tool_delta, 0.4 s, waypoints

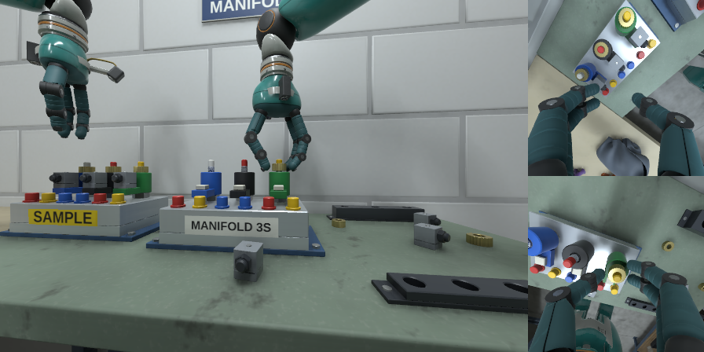R 25 -24 320, 2 100 -1, 96 -1 28, 31, tips 0 -24 146, 12 23 146, -12 24 147. L -357 -89 318, 0 100 1, 55 1 -83, 45, tips 0 31 145, 12 -31 147, -12 -31 146. Base. Head 6 0. Camera 105, 0 0 100, 100 0 0

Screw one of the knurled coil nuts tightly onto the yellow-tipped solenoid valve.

R498500500498502394501t500500500i500500500m500500500 L500500500500500500501t500501500i500500500m500500500 B500500500 E500500
